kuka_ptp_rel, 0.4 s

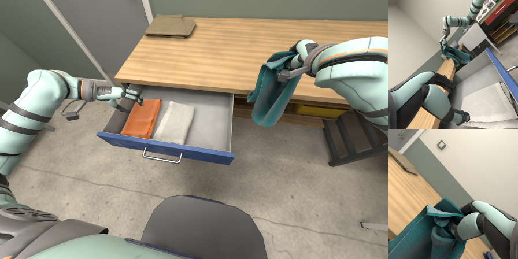R joints 66 57 -33 120 56 -99 90, 617 -182 964, 45 0 -89, 89 0 45, 3, tips 14 45 98, 15 61 105, 2 59 106. L joints 10 70 14 113 134 -74 -27, 454 312 872, 15 -30 -94, -42 84 -34, 53, tips 13 -6 105, 18 -72 105, 4 -72 105. Torso joints 143. Base. Head 12 46. Camera 204 17 1232, 47 14 -87, 19 -98 -5

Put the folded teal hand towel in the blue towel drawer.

R: PTP_REL {A1 0.52, A2 -3.18, A3 -2.15, A4 -9.09, A5 -2.21, A6 6.22, A7 -5.20}
R: GRIP(0.0)
L: PTP_REL {A1 -0.03, A2 0.01, A3 0.03, A4 0.05, A5 -0.01, A6 0.02, A7 0.02}
L: GRIP(53.4)
